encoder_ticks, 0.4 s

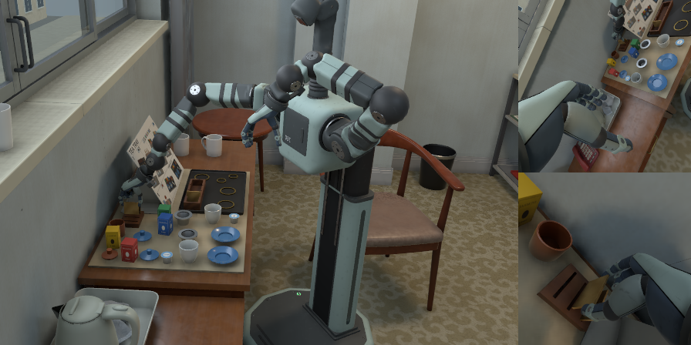R joints 92 48 37 75 23 20 -30, 555 -439 705, 0 -1 -100, 87 -49 0, 33, tips 12 8 105, 13 71 105, 5 36 57, -9 34 51. L joints 158 52 74 126 68 -43 -51, 333 157 1142, -12 13 -98, -64 75 18, 70, tips 13 2 105, 17 -81 105, 3 -81 105, -11 -81 102. Torso joints 693. Base. Camera 1013 1326 1678, -45 -79 -42, -88 48 4
3094,2597,2474,2905,2304,2280,1711,33,12,8,105,13,71,105,5,36,57,-9,34,51,3846,2644,2887,3482,2817,1563,1463,70,13,2,105,17,-81,105,3,-81,105,-11,-81,102,693,0,0,2048

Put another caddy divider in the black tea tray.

3232,2728,2470,3162,2414,2392,1712,19,13,24,103,14,56,104,5,36,55,-9,35,49,3841,2648,2886,3491,2813,1570,1468,71,12,3,105,17,-81,105,4,-81,105,-10,-81,102,697,0,0,2048
